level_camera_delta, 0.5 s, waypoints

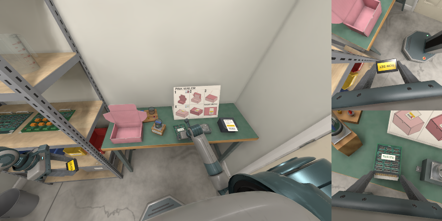R 151 784 461, -9 92 39, 98 0 22, 100. L -507 634 194, 24 95 19, 62 0 -78, 74. Base. Head -18 46. Camera 1636, 0 72 69, 100 0 0

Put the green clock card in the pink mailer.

R500500500500500500470 L500500500500498500494 B500500500
